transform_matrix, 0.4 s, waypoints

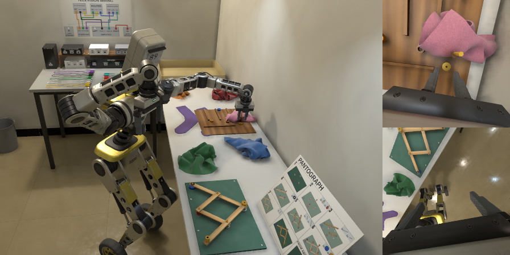R 331 -268 421, 0 0 -100, 0 -100 0, 110. L 369 624 62, -10 14 -98, 82 58 0, 33. Base. Camera 952 -1049 999, -43 75 -51, 85 52 5
right matrix: 1.000 0.000 0.000 0.331 0.000 -1.000 0.000 -0.268 0.000 0.000 -1.000 0.421; gripper: 0.110
left matrix: -0.566 0.818 -0.104 0.369 0.806 0.575 0.142 0.624 0.176 -0.003 -0.984 0.062; gripper: 0.033
base: 0.000 0.000 0.000

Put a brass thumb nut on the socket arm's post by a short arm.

left matrix: -0.560 0.823 -0.099 0.365 0.809 0.569 0.149 0.630 0.179 0.003 -0.984 0.024
